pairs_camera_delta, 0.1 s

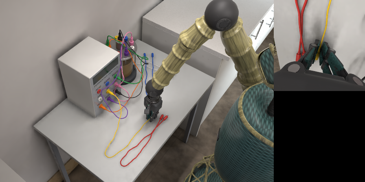R 79 134 1545, -2 64 76, -72 -54 44, 12. Base. Camera 1283, 2 -65 -76

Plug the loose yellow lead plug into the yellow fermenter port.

position x=+0 y=-18 z=-19 rotation rx=-0.1 ry=+0.0 rz=+0.0 grip=-12 | base forward=+0 left=+0 turn_left=+0.0
